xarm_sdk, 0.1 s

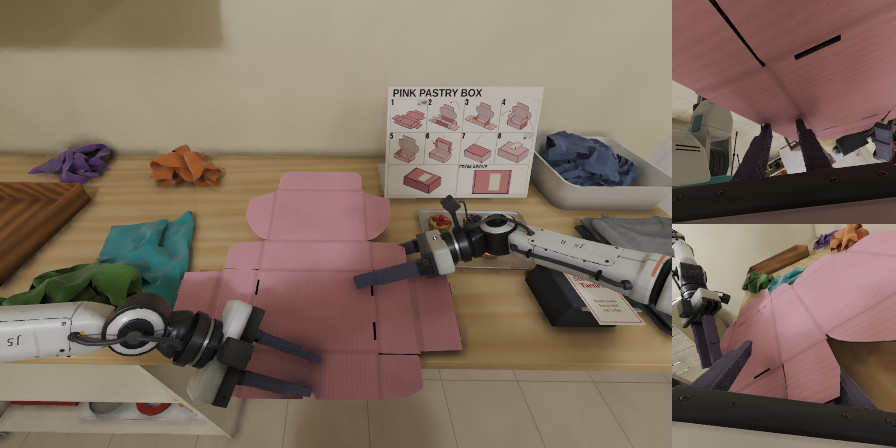R 505 -56 43, -1 92 -40, 85 -20 -48, 102. L 315 49 12, -1 -76 -65, 91 -28 31, 39. Base. Camera 151 0 506, 73 1 -68, 1 -100 0
right.set_servo_cartesian([505.2, -56.5, 43.4, -129.6, -51.4, 33.5])
right.set_gripper_position(677)
left.set_servo_cartesian([314.7, 49.3, 12.2, 154.3, 43.5, 54.7])
left.set_gripper_position(259)
base.move(0.0, 0.0, 0.0)

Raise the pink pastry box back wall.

right.set_servo_cartesian([500.3, -56.7, 31.8, -145.1, -58.9, 51.6])
left.set_servo_cartesian([318.7, 49.8, 5.9, 162.7, 45.2, 65.7])
base.move(0.0, 0.1, 0.0)
